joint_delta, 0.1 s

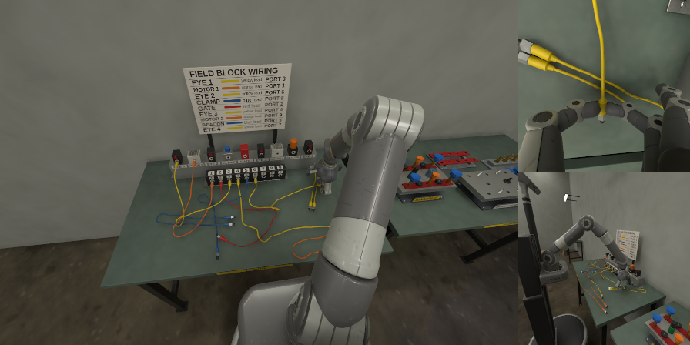R joints 31 43 8 99 -20 36 -25, 610 -252 32, 12 -6 -99, 99 -1 12, 6, tips 0 -17 157, 30 96 176, 0 12 159, -30 103 173. Torso joints 796. Base. Head -8 47. Camera 19 146 815, 67 -9 -73, -14 -99 0

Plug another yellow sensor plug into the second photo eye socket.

R501493502500499510495494t500512494i500498501m500479487r500505496
